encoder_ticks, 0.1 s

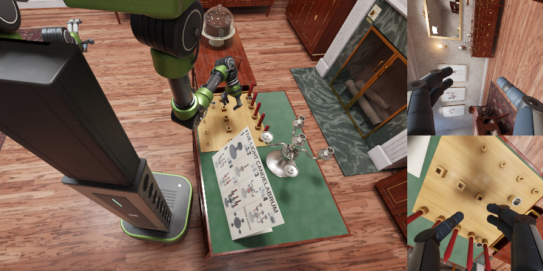R joints 21 2 91 -40 -102 -80, 410 -419 950, 0 0 -100, 59 81 -1, 41, tips 0 -29 145, 12 29 146, -12 29 147. L joints 14 -19 140 0 -81 0, 502 326 1232, 95 24 -18, -17 -4 -98, 80, tips 0 49 146, 12 -48 147, -12 -48 147. Torso joints 824. Base. Camera -347 -345 1817, 53 5 -85, 12 -99 2
2282,2074,3080,1597,885,1137,41,0,-29,145,12,29,146,-12,29,147,2206,1830,3640,2044,1126,2049,80,0,49,146,12,-48,147,-12,-48,147,824,0,0,2048

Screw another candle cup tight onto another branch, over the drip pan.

2190,2124,2971,1614,918,1202,41,0,-30,145,12,29,146,-12,29,146,2207,1830,3641,2045,1126,2048,80,0,49,146,12,-48,146,-12,-48,146,824,0,0,2048
